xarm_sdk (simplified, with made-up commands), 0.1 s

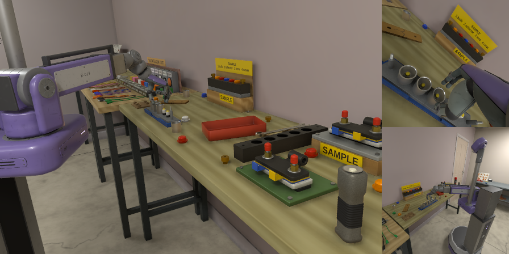R 361 561 82, 0 0 -100, 91 42 0, 45, tips 15 16 122, 24 76 123, 6 76 123, -8 30 73, -18 31 64. Base. Camera 540 -893 387, -3 96 -29, 100 1 -8
arm.set_servo_cartesian([361.2, 560.5, 81.8, -179.8, 0.2, 114.7])
arm.set_gripper_position(409)
arm.move_thumb(14.8, 16.1, 122.0)
arm.move_index(23.6, 75.7, 123.4)
arm.move_middle(6.4, 76.1, 123.4)
arm.move_ring(-8.1, 29.6, 72.6)
arm.move_little(-17.7, 30.9, 64.0)
base.move(0.0, 0.0, 0.0)

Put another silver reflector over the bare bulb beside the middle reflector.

arm.set_servo_cartesian([361.5, 560.6, 116.0, -179.8, 0.3, 114.7])
arm.set_gripper_position(386)
arm.move_thumb(14.8, 18.9, 122.0)
arm.move_index(23.3, 76.0, 123.3)
arm.move_middle(6.4, 76.4, 123.4)
arm.move_ring(-8.1, 30.6, 75.6)
arm.move_little(-17.7, 31.7, 69.3)
